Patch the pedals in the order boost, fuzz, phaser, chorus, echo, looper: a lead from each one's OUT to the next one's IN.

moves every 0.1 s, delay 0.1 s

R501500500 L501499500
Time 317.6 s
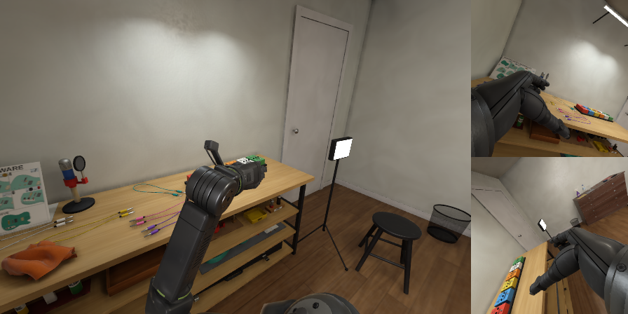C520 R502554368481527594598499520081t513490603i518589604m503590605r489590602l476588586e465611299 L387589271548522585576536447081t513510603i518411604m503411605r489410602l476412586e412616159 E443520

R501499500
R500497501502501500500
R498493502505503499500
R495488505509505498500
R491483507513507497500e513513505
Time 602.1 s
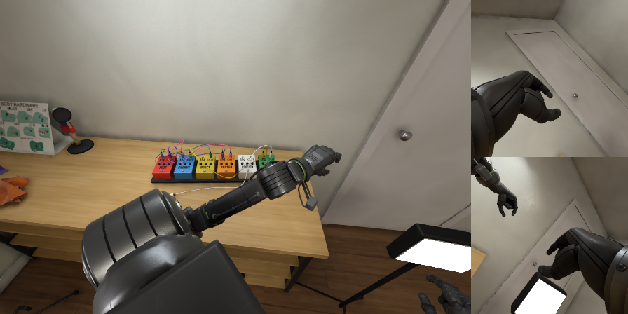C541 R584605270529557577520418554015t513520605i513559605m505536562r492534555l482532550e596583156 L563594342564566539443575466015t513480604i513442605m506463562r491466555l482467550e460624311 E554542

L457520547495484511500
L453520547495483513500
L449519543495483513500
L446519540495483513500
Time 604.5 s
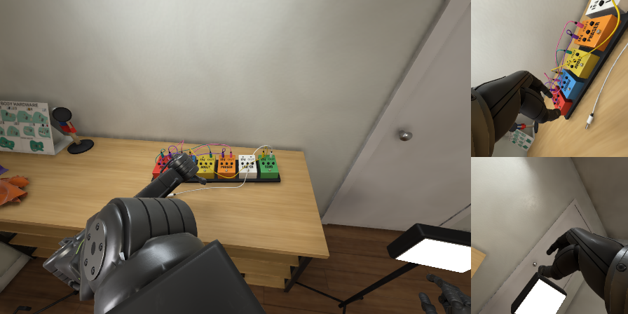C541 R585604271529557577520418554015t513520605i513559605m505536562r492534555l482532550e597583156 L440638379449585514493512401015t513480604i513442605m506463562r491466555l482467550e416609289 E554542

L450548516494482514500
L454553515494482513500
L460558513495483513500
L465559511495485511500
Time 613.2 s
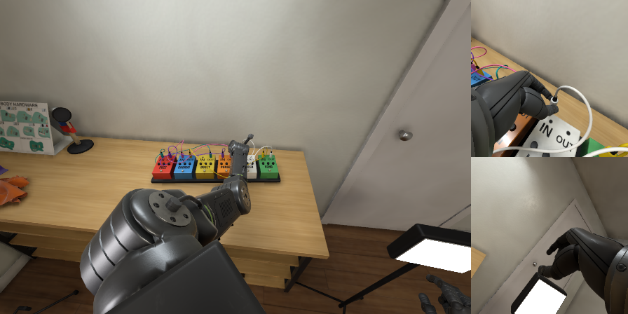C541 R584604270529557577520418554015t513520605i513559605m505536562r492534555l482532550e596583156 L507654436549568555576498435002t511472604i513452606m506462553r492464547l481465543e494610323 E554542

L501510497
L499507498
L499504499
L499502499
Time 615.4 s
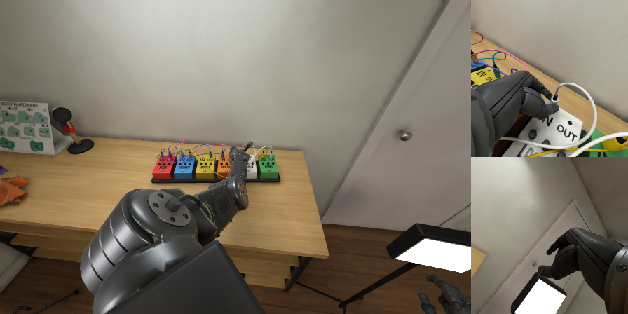C541 R584605270529557577520418554015t513520605i513559605m505536562r492534555l482532550e596583157 L507662436551566555576497435002t513472604i515452606m506462553r492464547l481465543e492608327 E554542

L499498499t499501500i496498500
L499493499499501502500t500501499i499498499
L500486498499502504500t500502499i499498499
L500482498499503505500t500504500i499495499m500501503r500502502l501502502
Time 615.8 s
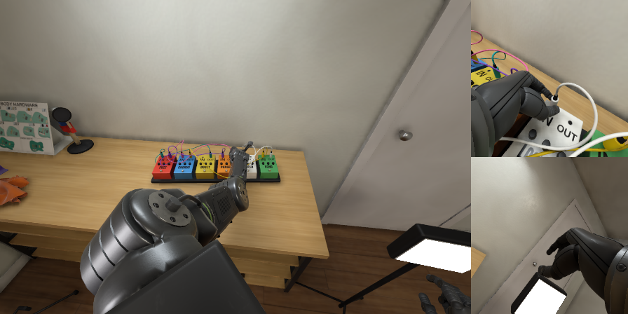C541 R584604270529557577520418554015t513520605i513559605m505536562r492534555l482532550e596583156 L507662435550567555576496435006t513474604i514449606m506462553r492464547l481465543e492609325 E554542

L501482497499503505500r500501503l500501503
Lt500501500m500501506r500502506l500502504
L500493498i500499500
Lt500499500r500500503l500500501
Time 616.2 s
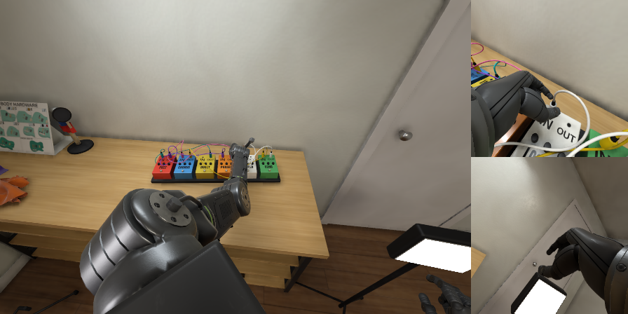C541 R584604270529557577520418554015t513520605i513559605m505536562r492534555l482532550e596583156 L508657435548571552574500432011t513477604i513444605m506463557r492466551l481466546e494610323 E554542

Lm499499503r500500502l501500501
Lm499500502r500500502l501500501
hold
L499499499t500496500i500504500m500500502l500500503
L500500500
Li500504500
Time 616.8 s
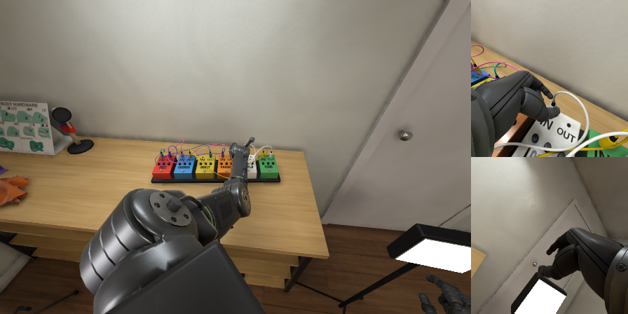C541 R584604270529557577520418554015t513520605i513559605m505536562r492534555l482532550e596583156 L508657435548571552574500432009t513476604i513445605m505463561r492466555l482467548e494611323 E554542

Lt499496500i500504500
Li500504500
Lt500497500i501504500
L499500499t500496500i500505500
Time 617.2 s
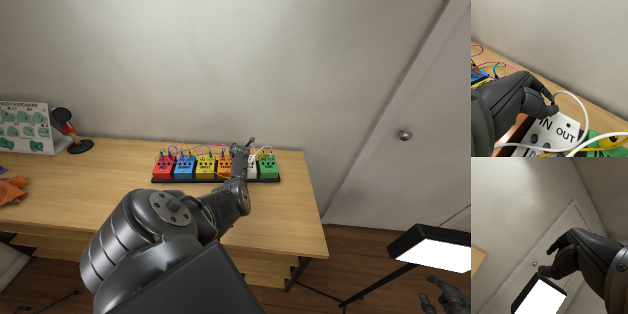C541 R584604270529557577520418554015t513520605i513559605m505536562r492534555l482532550e596583156 L508657435548570552574500432002t512471604i513450605m505463562r492466555l482467550e494610323 E554542

Lt500496500i500505500
L499502499t500496500i499500500
L500504499t500496499i501505498l500500499
L500507499t501491496i502511495m500500497r500500498l500500498
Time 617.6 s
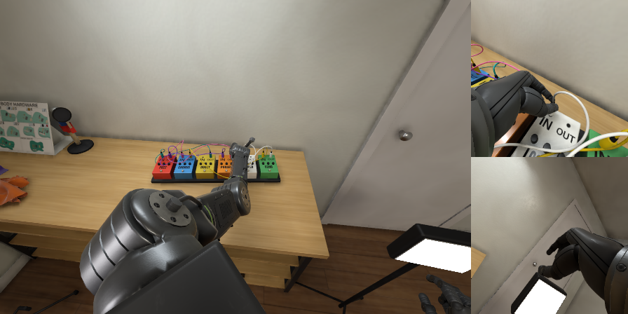C541 R584604270529557577520418554015t513520605i513559605m505536562r492534555l482532550e596583156 L508657436548570552574500432000t513469605i513452606m505463562r492466555l482467550e494610324 E554542

L500509499t501487494i503516493
L500511499t500486494r500500498l501500498
L500512499t500486495m500500497r500500498l501500498
L500512500r500500498
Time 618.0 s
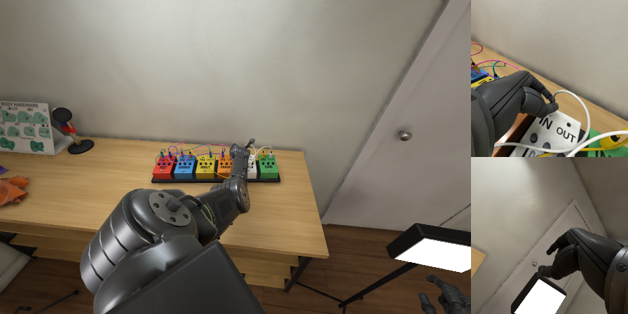C541 R584605271529557577520418554015t513520605i513559605m505536562r492534555l482532550e597583157 L508659436548570553574500432000t514468604i514454605m505463560r492466553l482467548e493609326 E554542

L500511499m500500497r500500498l500500498
L500510499
Lm500500498r500500498l500500498
hold
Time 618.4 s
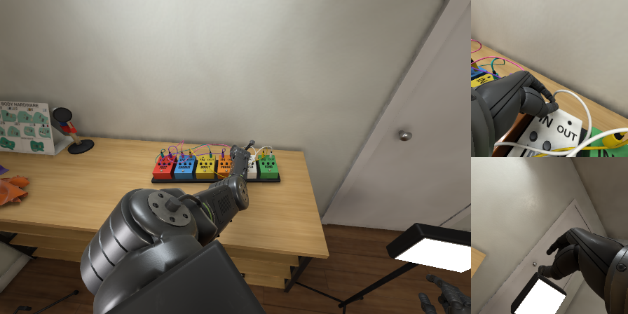C541 R584605271529557577520418554015t513520605i513559605m505536562r492534555l482532550e597583157 L508661437548570553574501432000t514468604i514455605m505463557r492466551l482467546e493608327 E554542

Li502513495m500500498r500500498l500499498
hold
Lm500500498r500499498l500499498
L500505499t500487495
L498497498t499492497i500508496m500500501r500500501l500500501
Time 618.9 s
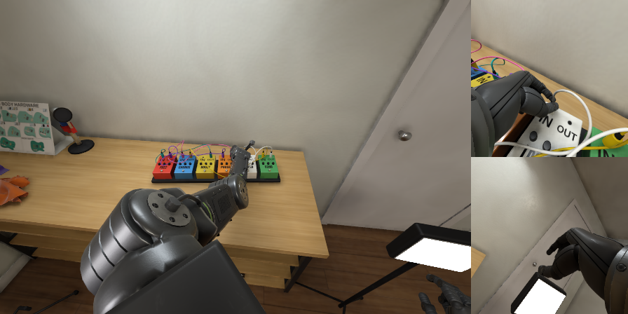C541 R585605271529557577520418554015t513520605i513559605m505536562r492534555l482532550e597583157 L508661437548570553574501432000t514468604i515454605m505463554r492466548l482466544e493608328 E554542

L496486496t499502499i499498499m500500505l500500503
L490473490498502501500t498509500i498491500m500501508r500501505l500501506
L487462483499505502500t499510501i498490501l500501505
L493462479498511505500m500500504
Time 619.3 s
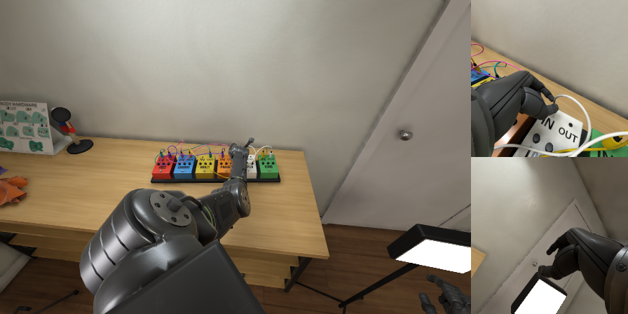C541 R584604270529557577520418554015t513520605i513559605m505536562r492534555l482532550e596583155 L506656434548571551573500432003t513472604i514450605m505464560r492466551l482466547e493611322 E554542

L505469480497517507500i499496500r500500502
L518481486495520508500
L527491491494522509500t501500500r500500502
L531496494494522509500
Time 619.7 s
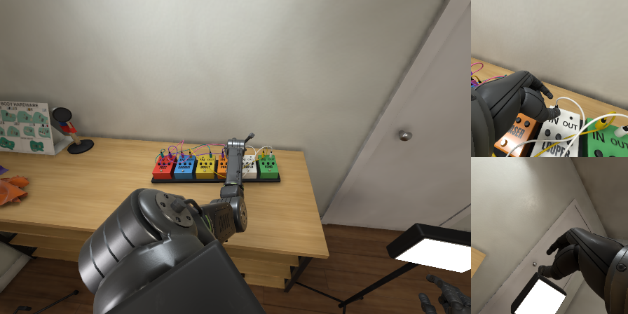C541 R584604270529557577520418554015t513520605i513559605m505536562r492534555l482532550e597583156 L508647428550577540560502420013t512479605i513444605m505463562r492466554l482467549e492617317 E554542

L531497495495522509500
L532497494495521509500
L531498494495521508500
L528498495495518507500
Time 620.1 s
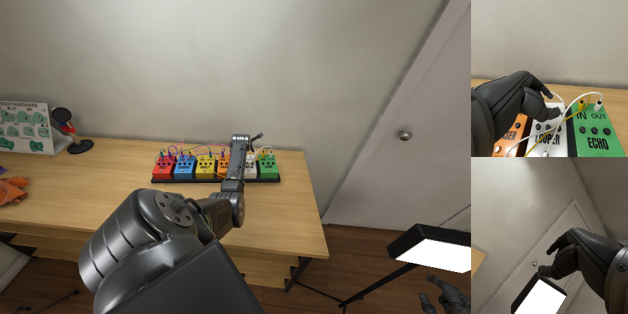C541 R584604270529557577520418554015t513520605i513559605m505536562r492534555l482532550e596583156 L520647426548585520536502407012t513478605i513444605m505463562r492466555l482467549e491614321 E554542

L523498496496514506500
L515499497498509504500
L509499498
hold
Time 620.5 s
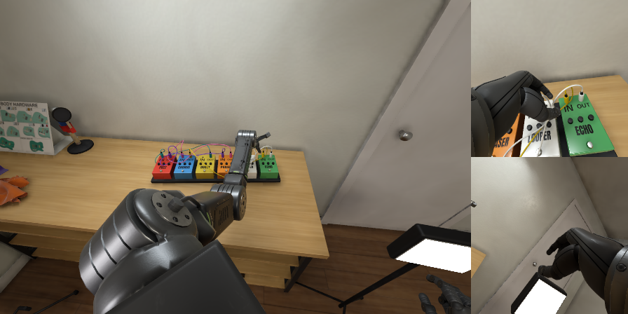C541 R584604270529557577520418554015t513520605i513559605m505536562r492534555l482532550e596583156 L526647424546588511523500403012t513478605i513444605m505463562r492466555l482467549e492611323 E554542

hold
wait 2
R500501499 L499498499
R499504499e500504501 Le501503501
R499508499e500509501 Le501507501
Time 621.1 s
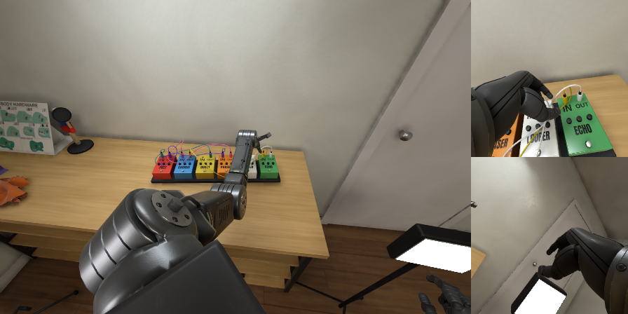C541 R584605270529557577520418554015t513520605i513559605m505536562r492534555l482532550e596583156 L527646424546588511523500403012t513478605i513444605m505463562r492466555l482467549e492611324 E554542

R499512499e500513501 Le502511501
R500515499e500516500 L500498499e502514502
R500519499e500519500 Le503517502
R500522499e501522500 Le503519503
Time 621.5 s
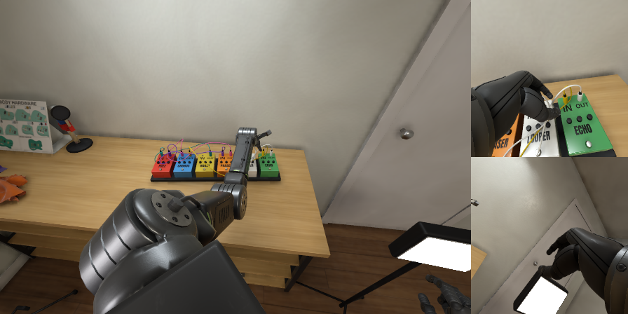C541 R584605270529557577520418554015t513520605i513559605m505536562r492534555l482532550e596583156 L527643424546588511523500403012t513478605i513444605m505463562r492466555l482467549e492610324 E554542

R499524499e501525501 Le503520503
R499525499e500526501 Le503520504
R499526499e500526501 Le503520504
R499527499e500526500 Le504519505
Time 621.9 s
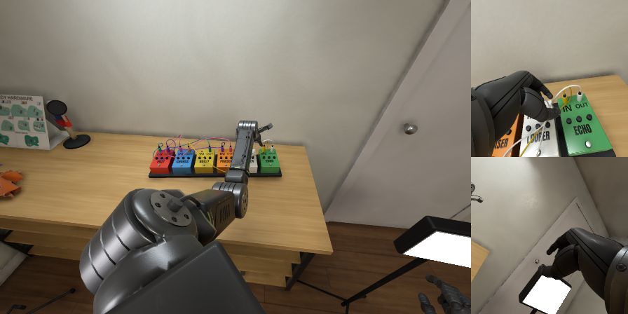C541 R584605270529557577520418554015t513520605i513559605m505536562r492534555l482532550e596584156 L527634424546588511523501403012t513478605i513444605m505463562r492466555l482467549e493610325 E554542

R499527499e500526501 Le504519505
R499526499e500526500 Le504518505
R499524499e500525500 Le504518506
R499522499e501524500 L499500499e503518506
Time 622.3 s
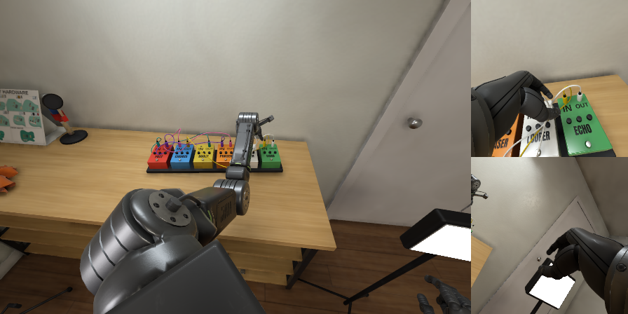C541 R584606270529557577520418554015t513520605i513559605m505536562r492534555l482532550e596583156 L527627424546588511523500403012t513478605i513444605m505463562r492466555l482467549e494608326 E554542

R499519499e501522500 Le503516506
R500516499e501518500 Le503513505
R500512499e500514500 Le503509504
R500509499e500510500
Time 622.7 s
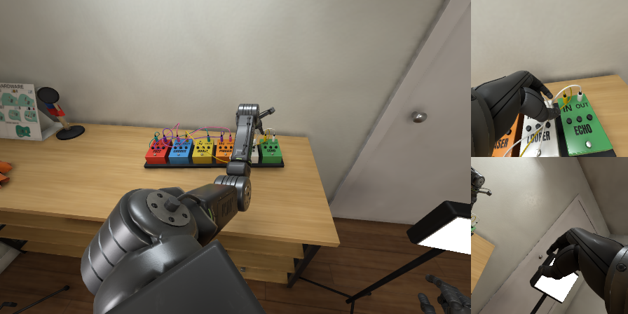C541 R584605270529557577520418554015t513520605i513559605m505536562r492534555l482532550e596583156 L527619424546588511523500403012t513478605i513444605m505463562r492466555l482467549e495605327 E554542

Re500505501
hold
hold
R499500499
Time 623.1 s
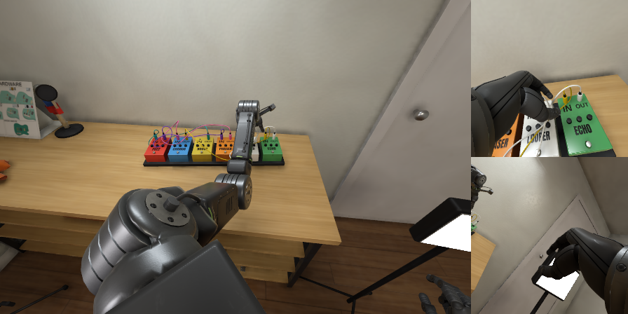C541 R584605270529557577520418554015t513520605i513559605m505536562r492534555l482532550e596583156 L527616424546588511523500403012t513478605i513444605m505463562r492466555l482467549e496605328 E554542

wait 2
L500507498t500496500i500504500
L500515497t500494498i500504499
L500522496t500498500i500501500
L500524495t500497499i500502499
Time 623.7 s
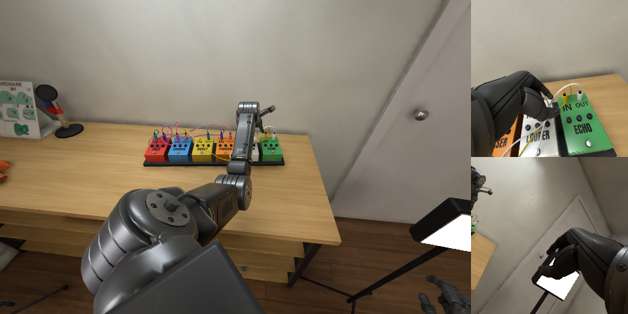C541 R584605270529557577520418554015t513520605i513559605m505536562r492534555l482532550e596583156 L527618424546588511523500403008t513476604i513446605m505463562r492466555l482467549e495605327 E554542

L500525495t501490497i502510497m500500498r499500499l501500499
L500525496t500501500i500499500m500500501r499500501l501501501
L499524501499501500500t500493498i501506498m500500499r500500499l500500499
L498522506t499505502i499495502m500500501r500500501l500500501
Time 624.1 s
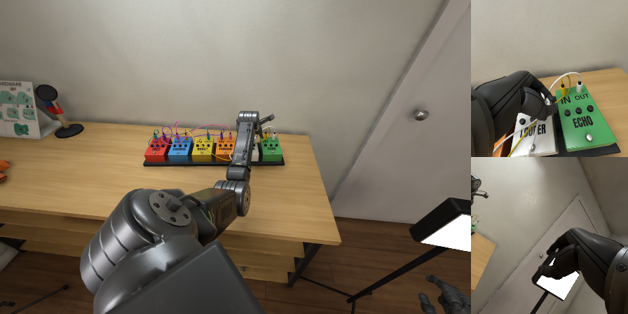C541 R584605270529557577520418554015t513520605i513559605m505536562r492534555l482532550e596583156 L527627423546588511523500403000t514469602i514452603m505463561r492467555l482467549e494609325 E554542

L497518513t500498500i500502500
L497514516t501490497i501509497m500500498r500499498l500500499
L497512514t500500501i500499500m500500501r500499500l500501500
L498511508t499506502i499495502m500500501
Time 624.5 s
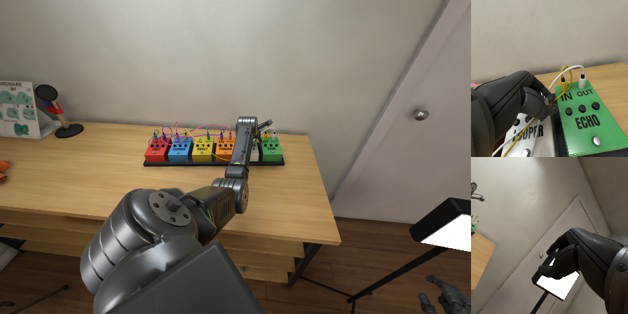C541 R584605270529557577520418554015t513520605i513559605m505536562r492534555l482532550e596583156 L527634427546588510522499402000t513469603i514452604m505463562r492466555l482467550e493607327 E554542

L499509503i498491503l500500501
L500507500t500505501i499494502r500500501
L499505500i499496501
L499503500
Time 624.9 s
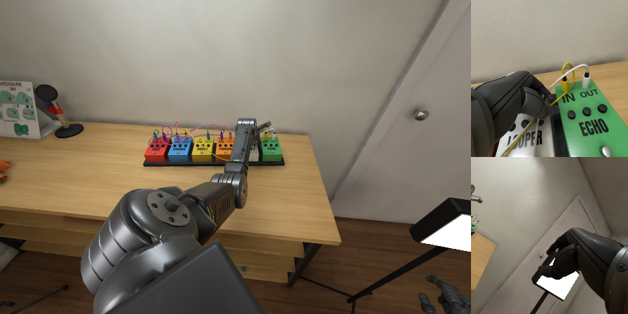C541 R584605270529557577520418554015t513520605i513559605m505536562r492534555l482532550e596583156 L527637429546588510522499402006t512474605i513447605m505463563r492466555l482467550e493605329 E554542

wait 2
L500502499
Lt499500499
Li500499500
Li500501500
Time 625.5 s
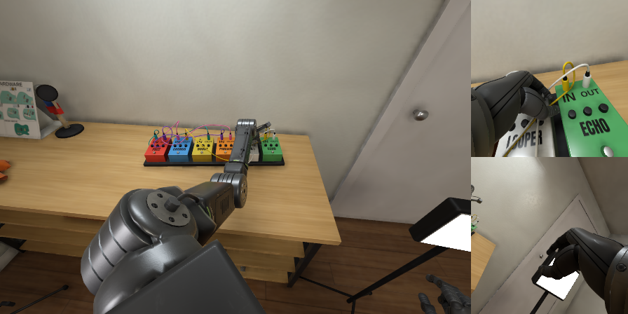C541 R584605270529557577520418554015t513520605i513559605m505536562r492534555l482532550e596583156 L527638429546588510522500402007t513474604i513446606m505463563r492466555l482467550e493605329 E554542

L501502500499500503500t499496501i501507500
L502501500498500509500t499497501
L502501500497500512500i501507499
L502502500498500511500t499494499i501507499
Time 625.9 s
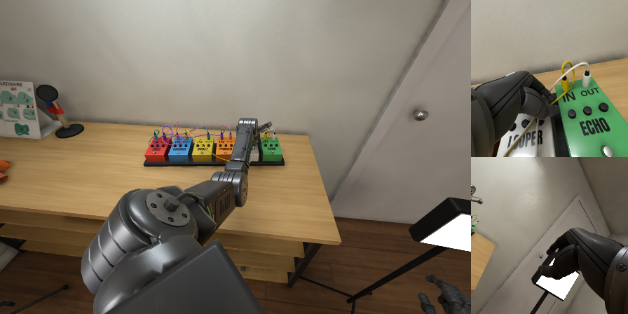C541 R584605271529557577520418554015t513520605i513559605m505536562r492534555l482532550e597583157 L527637429541591509522499402003t513473605i513451606m505463563r492466555l482467550e493604330 E554542

L501502500499500507500t500493499i501506499
L500503500499500504500t499493499
Lt499494500i500505499
Lt499495500i500504499
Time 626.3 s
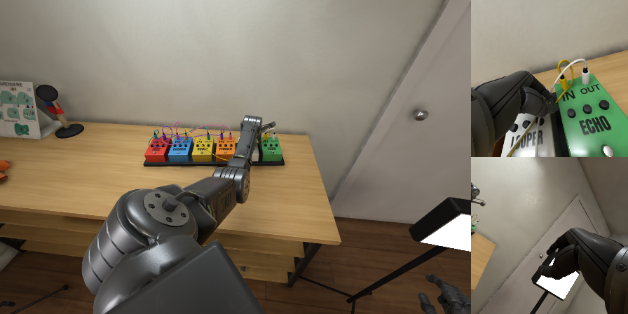C541 R584605270529557577520418554015t513520605i513559605m505536562r492534555l482532550e596583156 L527638429534594507522500402000t513469605i514456605m505463563r492466555l482467550e494602331 E554542

Lt500494500i501504499
Lt500495498i500503499
Lt500490496i501508497m500500499r500500499l501500499
L500501499t501485495i502513495m500500497r500500497l501500498
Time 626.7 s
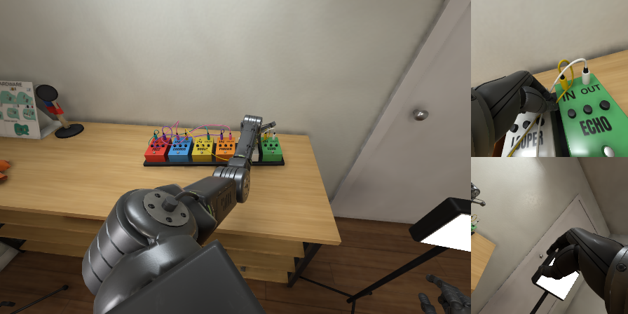C541 R584605270529557577520418554015t513520605i513559605m505536562r492534555l482532550e596583156 L527638429534594507522500402000t513468606i514457605m505463563r492466555l482467550e494601331 E554542

Lt501483494i502514494
Lm500500497l501500498
Lt501483494i502514494m500500497r500500498l501500498
Lr500500498
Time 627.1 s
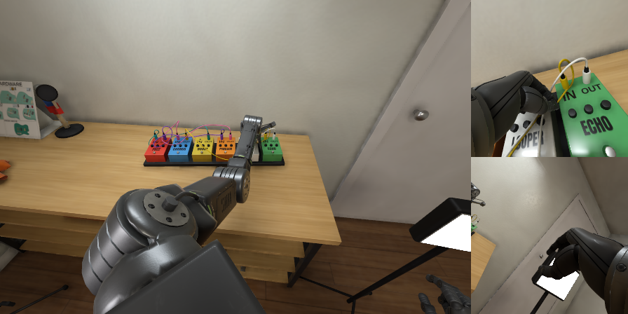C541 R584605270529557577520418554015t513520605i513559605m505536562r492534555l482532550e597583156 L527638429533594507522499402000t515468606i518458605m505463559r492466552l483467547e494602331 E554542

Lm500500497r500500498l500500498
L500497498500498500500r500500498l500500498
L501495496500495500500m500500497r500500498
L503492494501491499500r500500498l500500498
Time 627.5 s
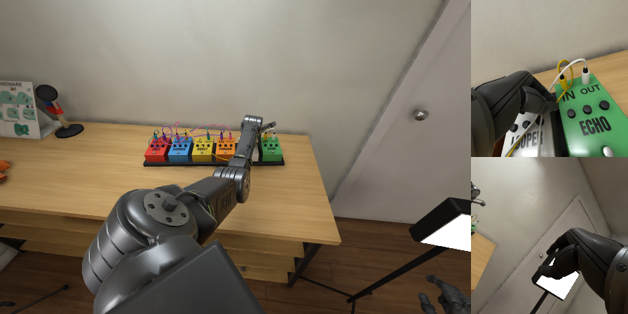C541 R584605270529557577520418554015t513520605i513559605m505536562r492534555l482532550e596583156 L527637429533594507524499403000t513467605i515457605m505463556r492466550l483467545e495602331 E554542

L505489492501488498500r500500498
L508489490501483497500t501485495i502514495m500500498r500499498l500499499
L510490489501480497500t501489496i501510496
L512493489501477497500t500491497i501508497m500500499
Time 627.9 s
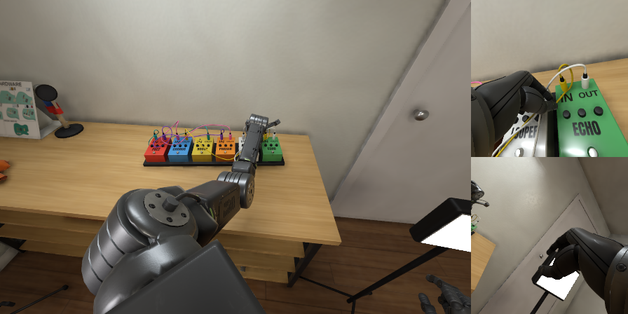C541 R584605270529557577520418554015t513520605i513559605m505536562r492534555l482532550e596583156 L529635427534593513537499407000t512466605i514457605m506463554r492466548l482467544e497603328 E554542

L512494490502476498500t501491497i502509497m500500501r499499501
L513497492502476498500t502488497i501508497l500499500
L514499494502476498500t503487496i502509496m500499500r500499500
L513499496502476498500t503485495i502511495r500499499
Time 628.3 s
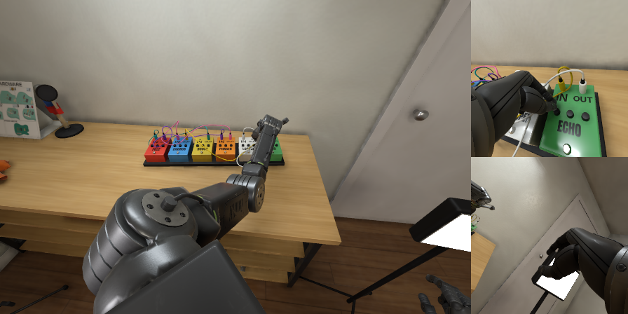C541 R584605270529557577520418554015t513520605i513559605m505536562r492534555l482532550e596583156 L533633425532592524561500420000t510467605i514460605m506463554r491465549l482466544e503603325 E554542

L513499496502476498500t504484495i502512495l500500499
L511499497502478499500t503485495i499512494m500500499r500500499l500500499
L509499497501480500500r500500499
L506499498500485500500
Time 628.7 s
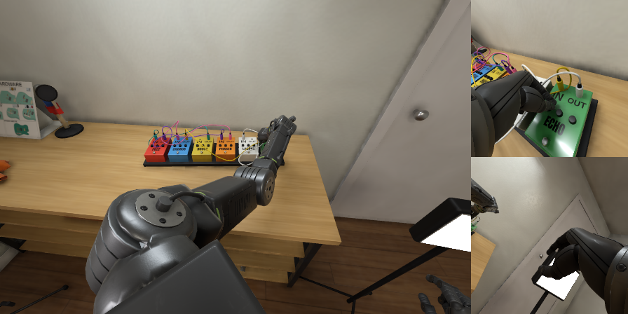C541 R584605270529557577520418554015t513520605i513559605m505536562r492534555l482532550e596583156 L538634424525591534581500441000t507463604i515461604m506462553r492464547l482465543e510594327 E554542

L504498498500489500500
hold
hold
Lt506492497i501505498
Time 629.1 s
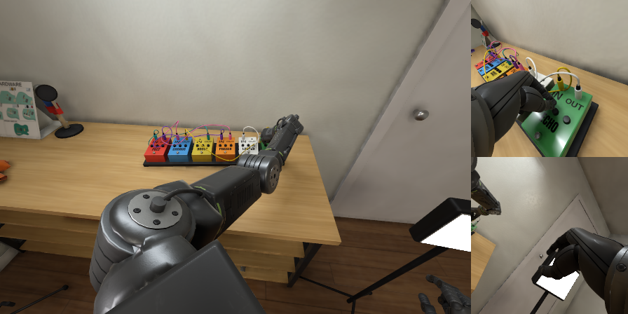C541 R584605270529557577520418554015t513520605i513559605m505536562r492534555l482532550e596583156 L539633424521591536586500449000t507463604i515461604m506462553r492464547l482465543e511589330 E554542

Lt505498499i500499500m500501501r500500501l500500501
Li501500500m500501504r500501503l501501503
Lt504497499m500501505r500501504l501501504
Lt503495498i501504499r500501503
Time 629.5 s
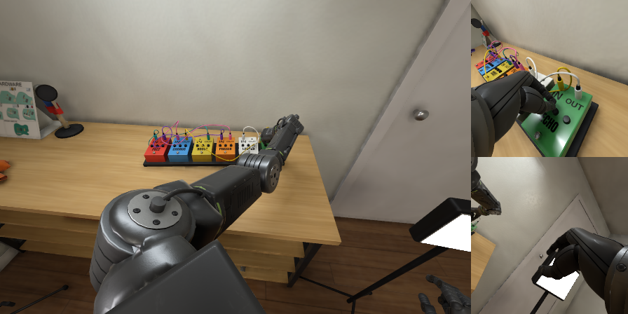C541 R584605270529557577520418554015t513520605i513559605m505536562r492534555l482532550e596583156 L539633424521591536586500450000t509464604i515458605m506463555r492465549l482466544e511588330 E554542

R499500499 Lt503495498m500500501l500500501
R499503499e500504501 Le501503500
R499508499e500508501 L499498499e501508500
R499513499e501514501 Lt503496499i501503499e502513499
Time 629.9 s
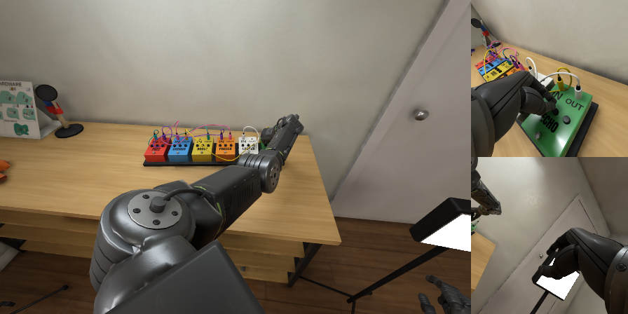C541 R584605270529557577520418554015t513520605i513559605m505536562r492534555l482532550e596583156 L539633424521591536586500450000t509464604i515459605m506463558r492465551l482466546e511588330 E554542

R500517499e501518501 Le503517499
R500520499e500521501 Li501502499e503519499
R499522499e500524501 Lt503498499i500499500m500500501r500500501l500500501e504520499
R499524500e500525501 Lt502499499i499498500m500500502r500501502l500501502e504520499
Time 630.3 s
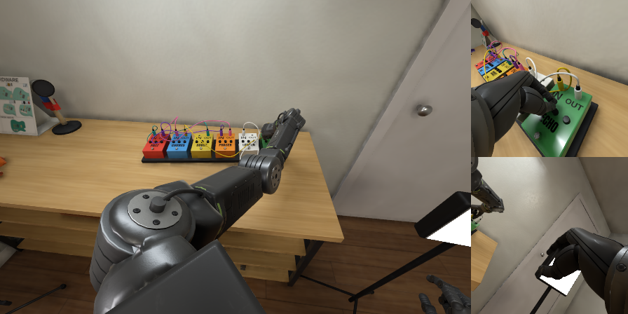C541 R584605270529557577520418554015t513520605i513559605m505536562r492534555l482532550e596582156 L539626424521591536586500449000t509465604i517460605m506463557r492465551l482466546e512588329 E554542

R499524500e500526501 Lt502499500i499497501m500500503e504520500
R499524500e500524501 Lt502497499i500498500r500501502l501501502e503518501
R499522499e500522500 L499499499t502496499i500499500r500500501e503516501
R499519499e500519500 Lt502495498i500502499m500500499r500499500l501500500e502513501
